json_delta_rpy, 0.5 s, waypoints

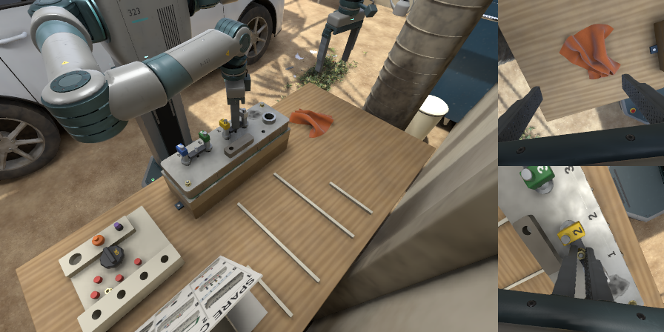R 487 13 976, 0 0 -100, -80 60 0, 12. L 544 448 1039, 0 0 -100, -18 -98 0, 128. Base. Camera 918 -356 1482, -43 43 -79, 70 72 1

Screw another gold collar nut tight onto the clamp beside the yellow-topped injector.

{"right": {"position": {"x": -0.1, "y": -0.6, "z": 0.2}, "rotation": {"roll": -0.1, "pitch": 0.0, "yaw": -68.1}, "grip": 0.00}, "left": {"position": {"x": -0.2, "y": 0.0, "z": 0.2}}, "base": {"forward": -0.1, "left": 0.1, "turn_left": 0.0}}
